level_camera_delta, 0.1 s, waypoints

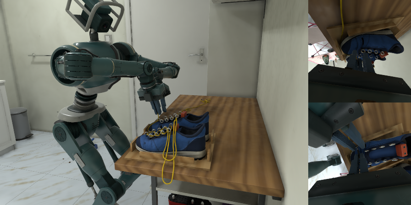R 8 321 1011, 27 95 18, 89 -17 -43, 4. L 25 329 1045, 15 70 -70, 81 -49 -33, 20. Base. Camera 435, -1 27 96, 100 3 0

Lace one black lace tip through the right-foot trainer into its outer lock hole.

R506499483496497495496 L511500495503503515510 B500500500
